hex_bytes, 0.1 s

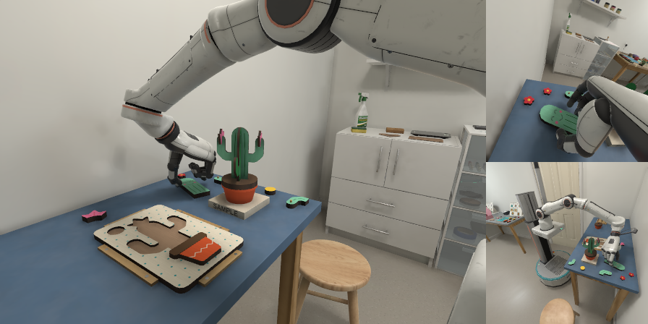R -154 289 768, -11 96 27, 83 -5 55, 39, tips 21 25 167, 22 108 169, 9 62 106, -14 57 94, -30 55 85. Base. Camera 319, 0 28 96, 100 -2 0

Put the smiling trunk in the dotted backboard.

7EC805829800800800B68800800800800800800800800800800800800800800800800800800
